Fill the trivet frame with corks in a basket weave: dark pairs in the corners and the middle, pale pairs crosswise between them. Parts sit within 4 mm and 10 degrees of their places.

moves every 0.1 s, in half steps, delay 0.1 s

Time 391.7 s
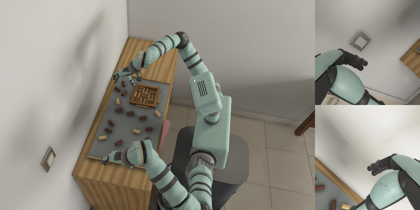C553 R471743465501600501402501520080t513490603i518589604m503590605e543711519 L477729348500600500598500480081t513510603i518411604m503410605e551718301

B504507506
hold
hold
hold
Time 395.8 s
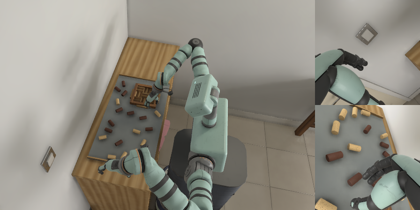C553 R513808484516598510416519450038t512514605i518564605m503565605e572740545 L476728342500600500598500482081t513510603i518411604m503410605e551718296

R515516508501494497500e514546512
R517516507499494498500e515534508
R517518507500496500500e514526504
R517518507502496499500e511524503
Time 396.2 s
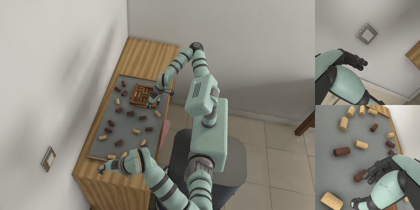C553 R516812486517598511418520446038t512514605i518564605m503565605e575749548 L476728342500600500598500482081t513510603i518411604m503410605e551717296

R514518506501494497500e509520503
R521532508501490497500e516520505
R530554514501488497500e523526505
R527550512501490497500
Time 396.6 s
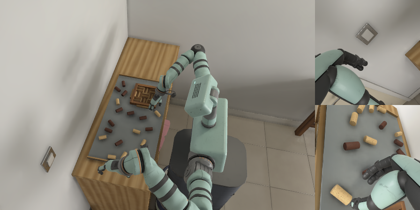C553 R520819488517598513422522441038t512514605i518564605m503565605e579753548 L476728342500600500598500482081t513510603i518411604m503410605e550718296

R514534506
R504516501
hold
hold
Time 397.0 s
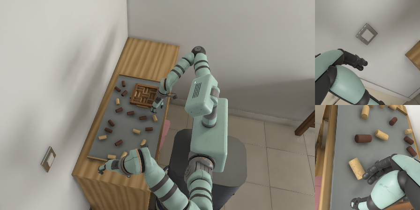C553 R523827489518597514424523439038t512514605i518564605m503565605e581757549 L476728342500600500598500482081t513510603i518411604m503410605e550718296

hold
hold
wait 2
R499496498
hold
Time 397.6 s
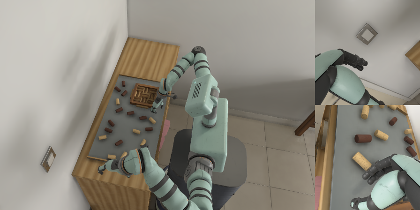C553 R523826489518597514424523439038t512514605i518564605m503565605e581757549 L476728342500600500598500482081t513510603i518411604m503410605e551718296

hold
R498494492500498500500
R489490480
R476492457500496500500
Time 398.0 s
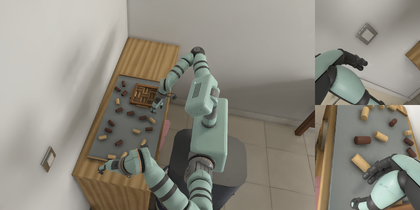C553 R522826488518597514425523438038t512514605i518564605m503565605e580758549 L476728342500600500598500482081t513510603i518411604m503410605e551718296

R464498440501492502500
R468502445501494502500
R479504461500496500500
R491502480
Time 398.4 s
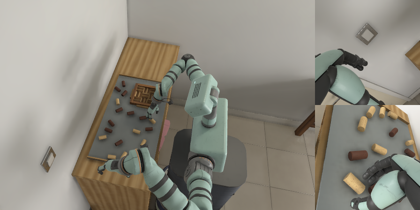C553 R515826477517597515427523435038t512514605i518564605m503565605e567772547 L476728342500600500598500482081t513510603i518411604m503410605e550718296

R500498494
hold
hold
R497522499t500504500i500497500m500498501
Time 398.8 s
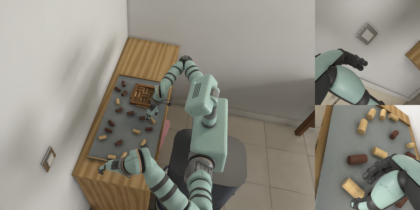C553 R514826475517597515428523435038t512514605i518564605m503565605e563774546 L476728342500600500598500482081t513510603i518411604m503410605e551718296

R495544497t500506500i500495500m500496501
R497542499t500506500i500495500m500495500
R502530499t500506500i500495500m500494500
R502514499499500503500t500505500i500495500m500494500
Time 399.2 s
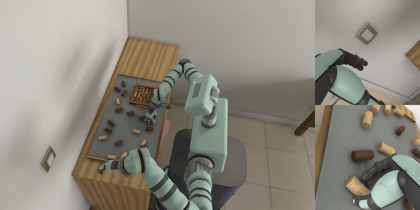C553 R513835474517597515428523435028t512520605i518560605m504561606e563780544 L476728342500600500598500482081t513510603i518411604m503410605e550718296

Rt500505500i500495500m500495500
R502498499500500500500t500505500i500495500m500494500
Rt500501500i500497500m500494500
Rt500504498m500499499
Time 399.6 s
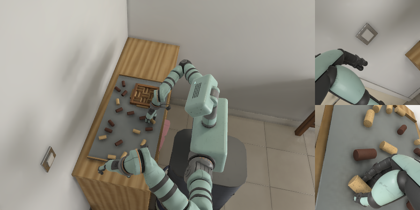C553 R513836474516598515428522435019t512523605i518555606m503555606e564782544 L476728342500600500598500482081t513510603i518411604m503410605e551718296

R503494501t501509497i500496498m500499498
R503484501t501511497
R501470502i500495499m500497499
R501452508500504500500t500508498
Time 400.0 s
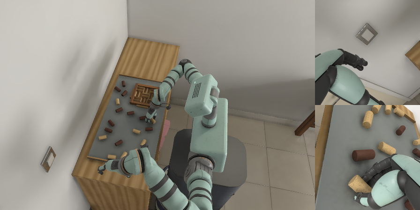C553 R513834475516598515428522435018t513525604i518555605m503555605e564781544 L476728342500600500598500482081t513510603i518411604m503410605e550718296

R499444523499510503500
R496454558496524506500i499494498
R495472594494538508500
R492486618495548510500
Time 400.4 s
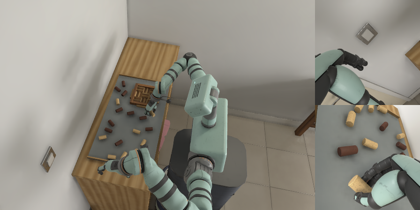C553 R512824484516598510419519445018t512525604i518555605m503555605e569769548 L476728342500600500598500482081t513510603i518411604m503410605e550718296

R491494629495554512500
R491498633496556514500
R489500634499556515500
R489506628500554513500
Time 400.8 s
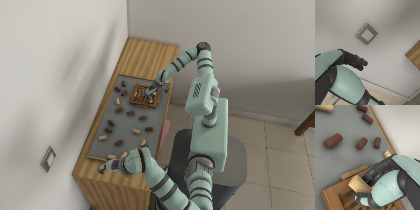C553 R509823512508600501402509482018t512525604i517555605m503555605e586747547 L476728342500600500598500482081t513510603i518411604m503410605e551718296

R492514618502550512500
R495516590503538510500
R497512556502524506500
R500506525501512504500
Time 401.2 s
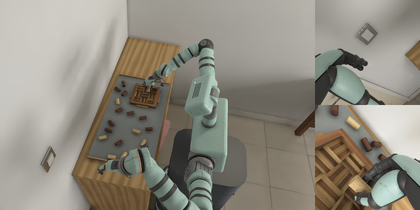C553 R506826535501600500401501514018t512525604i517555605m503555605e588740545 L476728342500600500598500482081t513510603i518411604m503410605e550718296

R502500506
hold
hold
hold
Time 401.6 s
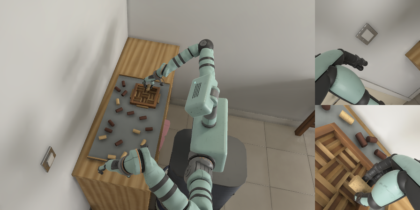C553 R506827537500600500402500518018t512525604i517555605m503555605e588741546 L476728342500600500598500482081t513510603i518411604m503410605e550718296

hold
R502508499497500497500
R501518497496500495500
R501522497
R502520499499500498500
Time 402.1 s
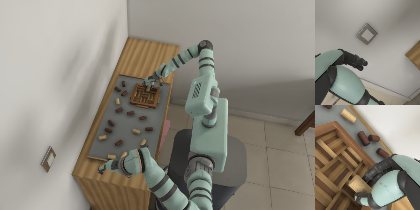C553 R506829537502600498402502518018t512525604i517555605m503555605e588744547 L476728342500600500598500482081t513510603i518411604m503410605e550718296

R504516501
R504510499
R502502499
hold
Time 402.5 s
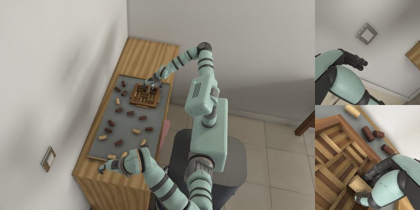C553 R506834537503600498402503518018t512525604i517555605m503555605e588748548 L476728342500600500598500482081t513510603i518411604m503410605e551718296

hold
R502498499t500506499i500496499m500497499
R502500499t500502500i500499500m500499500
Rt500499500i500501500m500501500
Ri500501500m500501500
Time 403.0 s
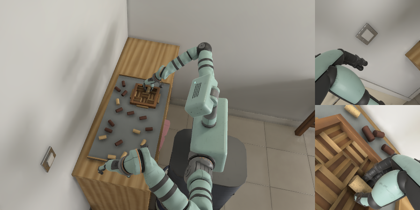C553 R506834537503600498402503518018t512524604i517555605m503555606e588748548 L476728342500600500598500482081t513510603i518411604m503410605e551718296

R502498499t500498500i500502500m500502500
R502494499t500497500i500502500m500502500
R502484499t500493500i500505500m500506500
R503474497t500491500i500507500m500508500
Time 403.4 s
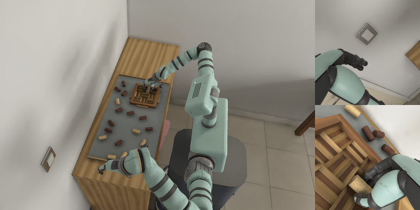C553 R506834537503600498402503518022t512523604i517558606m503558606e588748548 L476728342500600500598500482081t513510603i518411604m503410605e550718296

R501460489500496500500
R497452478500490500500m500503499
R490462449501474502500
R483476415501458502500
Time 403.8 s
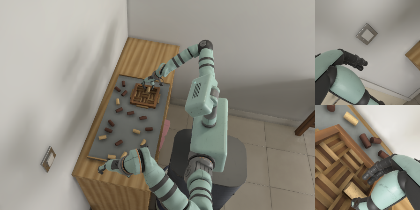C553 R505826535503600499401503514037t512515604i517564606m503565606e588741546 L476728342500600500598500482081t513510603i518411604m503410605e551718296

R479488395500450500500
R478496385498444501500
R476498380499440503500
R473496378499440503500
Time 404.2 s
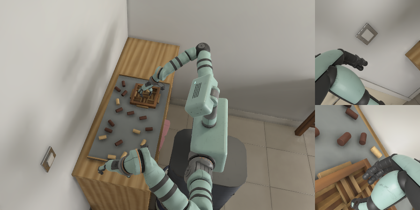C553 R501823513503600500403502477038t512514604i517565606m503565605e584752548 L476728342500600500598500482081t513510603i518411604m503410605e550718296

R473496378498440501500
R476498380498440501500
R476498380499442503500
R476500382499442503500
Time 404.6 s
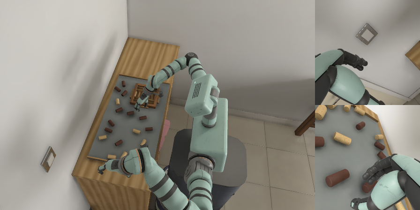C553 R496823486502600501424502436038t512514604i517565606m503565605e569772547 L476728342500600500598500482081t513510603i518411604m503410605e551718296

R477510383498444501500
R478520394498448501500
R485522421499462503500
R492518450499476503500
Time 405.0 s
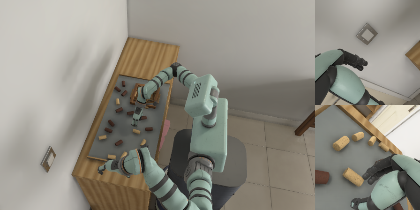C553 R491826460501600501458501409038t512514604i517565606m503565605e547785536 L476728342500600500598500482081t513510603i518411604m503410605e551718296

R499508477498488501500
R501500496
hold
hold
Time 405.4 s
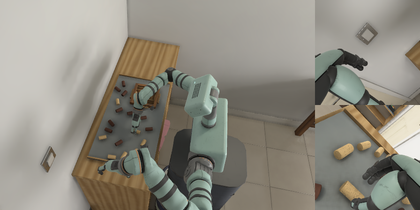C553 R489829453500600500469500405038t512514604i517565606m503565605e541788532 L476728342500600500598500482081t513510603i518411604m503410605e551718296

R503514501t501504500i500497500m500498500
R504530501t501506500i500495500m500496500
R504528501i500494500m500496500
R503518501t500504500i500494500m500496500
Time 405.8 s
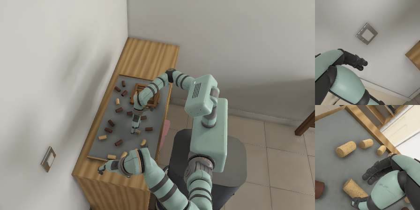C553 R490833453500600500468500405033t513517604i517562606m503563605e542790531 L476728342500600500598500482081t513510603i518411604m503410605e551718296

R503508501t500504500i500494500m500496500
Ri500494500m500496500
Rt500504500i500494500m500496500
Rt500504500i500494499m500496500
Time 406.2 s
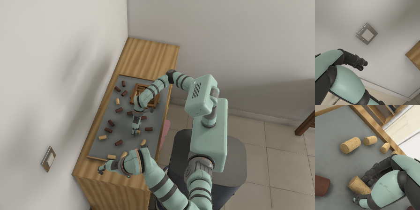C553 R490836453500600500468500405022t513522604i517555606m503558605e543792531 L476728342500600500598500482081t513510603i518411604m503410605e551718296

Rt500499500i500499499m500496500
R501494502m500496501
R501484502m500496501
R503470501500502500500m500495500
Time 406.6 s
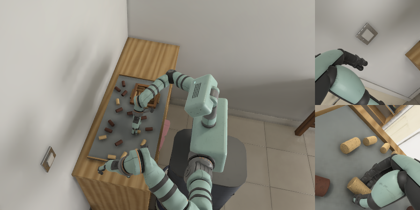C553 R490835453500600500468500405020t513521605i517553605m503554605e543792531 L476728342500600500598500482081t513510603i518411604m503410605e551718296

R502454508500506500500t500503499m500499499
R505444522502510499500t500508499i500498500m500499499
R508456552508524498500t500511498i500496499m500498499
R512472582511540494500t500509498m500497498
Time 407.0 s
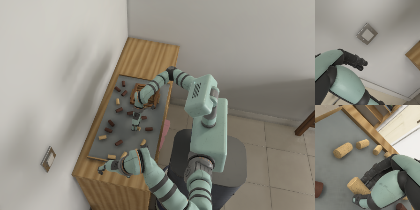C553 R490827456500600501464501407019t513521604i517553605m503552606e543786534 L476728342500600500598500482081t513510603i518411604m503410605e551718296

R513486605512550492500t500508498i500494498m501495498
R515494617513556489500
R516498621513560487500
R514498622512560486500t500509498i500495499m500496499
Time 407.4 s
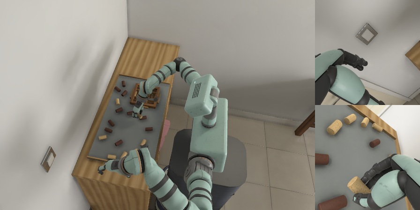C553 R492823478508599508433511426017t513522604i518552605m504552605e556774543 L476728342500600500598500482081t513510603i518411604m503410605e551718296

R512498622510558484500
R512498622508558485500
R514500622507558483500
R514502622505558482500
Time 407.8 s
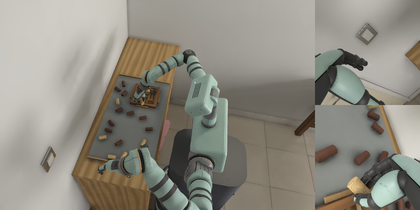C553 R494823506523597508410524465017t513522604i518552605m504552606e568762548 L476728342500600500598500482081t513510603i518411604m503410605e551718296

R513508620503556482500
R512514610503552484500
R511514580503540489500
R508512550500524494500
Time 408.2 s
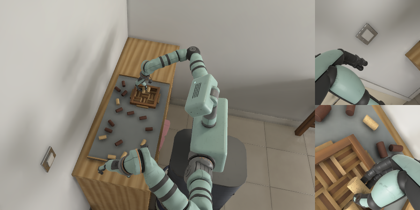C553 R497825532537593497407537506017t513522604i518552605m504552606e572758548 L476728342500600500598500482081t513510603i518411604m503410605e550718296

R504506524501510496500
hold
hold
hold
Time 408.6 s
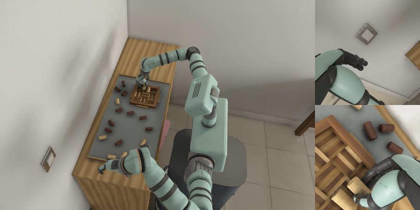C553 R498827539540591493410541516017t513522604i518552605m504552606e572758548 L476728342500600500598500482081t513510603i518411604m503410605e551718296

hold
hold
R501498497
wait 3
R503506497501498497500
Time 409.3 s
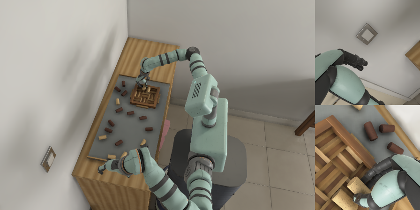C553 R498827538540591493410541516017t513522604i518552605m504552606e572758548 L476728342500600500598500482081t513510603i518411604m503410605e551718296

R505514496502496493500
R506516498
R504516499
R504512499
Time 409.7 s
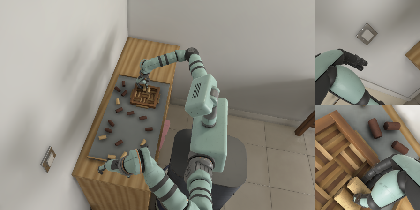C553 R498830538543590495411543515017t513522604i518552605m504552606e571760548 L476728342500600500598500482081t513510603i518411604m503410605e551718296

R504506499
R502502499
hold
hold
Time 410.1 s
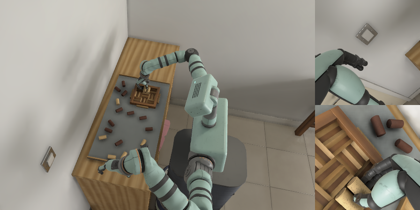C553 R498832538543590495411543515017t513522604i518552605m504552606e571761548 L476728342500600500598500482081t513510603i518411604m503410605e551718296

hold
Rt501509498
Rt501507499i500496499m500497499
R504498499t500502500i500499500m500499500
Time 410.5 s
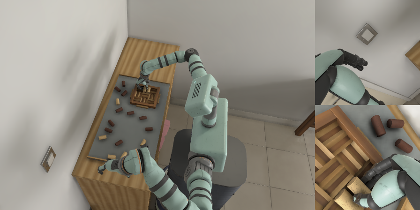C553 R498833538543590495411543515017t513522604i518552605m504552606e571761548 L476728342500600500598500482081t513510603i518411604m503410605e550718296

R502500499t500499500i500501500m500501500
R502500499t500499500i500501500m500502500
Rt500498500i500502500m500502500
R504496499t500497500i500503500m500502500
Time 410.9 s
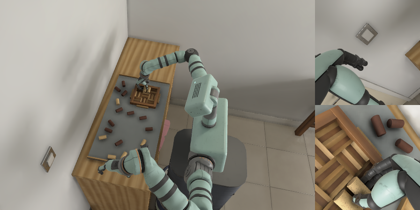C553 R498833538543590495411543515020t513521605i518554605m503554606e570762548 L476728342500600500598500482081t513510603i518411604m503410605e551718296

R504494499t500494500i500507500m500507500
R502486499t500492500i500508500m500508500
R500476500t500493500
R496464499501496502500t500499500m500503499
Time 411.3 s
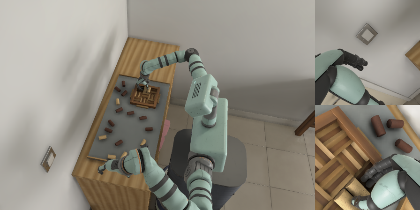C553 R499832538543590494411543515031t513516605i518560605m503560606e571761548 L476728342500600500598500482081t513510603i518411604m503410605e551718296

R485458499501488504500t500502500
R460464498499474511500t500503500
R434476498500460519500
R418488499498448526500
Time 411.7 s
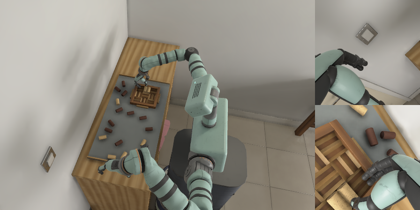C553 R494824538540592499408540505035t513515605i518563605m503563605e569760548 L476728342500600500598500482081t513510603i518411604m503410605e551718296

R410496500496442527500
R408498500492442528500
R406500501490442528500
R408510502487442525500
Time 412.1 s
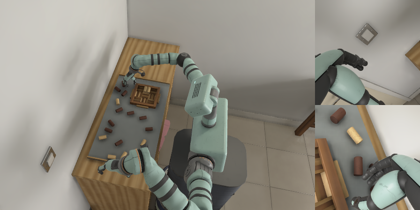C553 R473823538520598507409521464034t513516605i518563605m503563605e558770545 L476728342500600500598500482081t513510603i518411604m503410605e551718296

R415522502486446521500
R437524499491460518500
R463520497495476510500
R485510499497488505500
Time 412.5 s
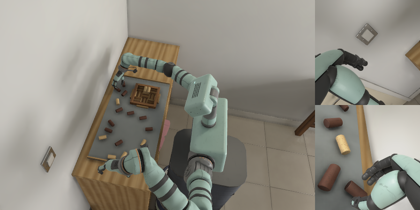C553 R454827538502600501428502431034t513516605i518563605m503563605e537779532 L476728342500600500598500482081t513510603i518411604m503410605e551718296

hold
hold
hold
hold
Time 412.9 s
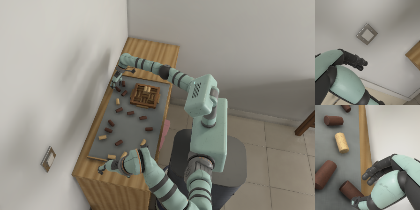C553 R452829538500600499432500427034t513516605i518563605m503563605e532779528 L476728342500600500598500482081t513510603i518411604m503410605e551718296

hold
R503518497t500505500i500495500m500495500
R505536496
R503528497t500505500i500495500m500495500
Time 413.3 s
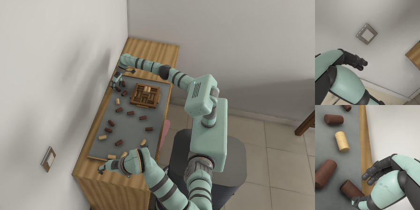C553 R452831538500600500431500427032t513517605i518562605m503562605e532780527 L476728342500600500598500482081t513510603i518411604m503410605e551718296

R504512499t500505500i500494500m500495500
R504502499t500505500i500494500m500495500
Rt500504500i500494500m500495500
Rt500501500i500498500m500500499
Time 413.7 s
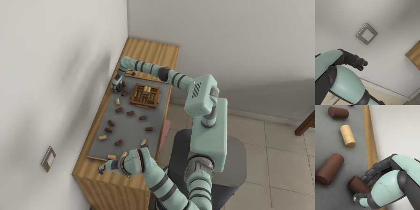C553 R452836537500600500431500427019t513523605i518555606m503555605e531782526 L476728342500600500598500482081t513510603i518411604m503410605e551718296

Rt500505498i499497498m500500499
Rt500510497i499495498m500499499
hold
R504484499t501508498m500497500
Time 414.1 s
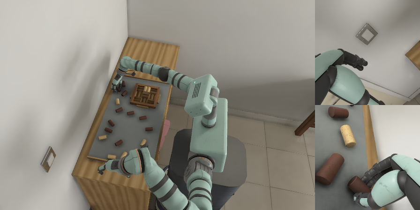C553 R452836537500600500431500427018t513524604i518554605m503555605e531782526 L476728342500600500598500482081t513510603i518411604m503410605e551718296

R504468499i500494498
R510452499502498499500m500497499
R523442499505492496500
R550452499511480490500
